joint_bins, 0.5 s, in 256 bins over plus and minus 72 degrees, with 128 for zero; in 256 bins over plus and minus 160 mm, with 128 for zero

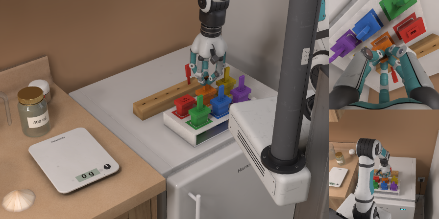R joints -17 26 118 5 36 -11, 501 148 134, 0 5 -100, 91 41 2, 9, tips 0 -11 146, 16 -6 147, 7 11 147, -8 11 147, -16 -6 148. Torso joints 769. Base. Camera -811 638 1001, 79 -22 -57, -27 -96 -1

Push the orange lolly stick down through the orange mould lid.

129 128 114 124 142 132 44 128 120 129 134 126 128 133 135 128 124 134 128 123 126 128 128 128 128 128
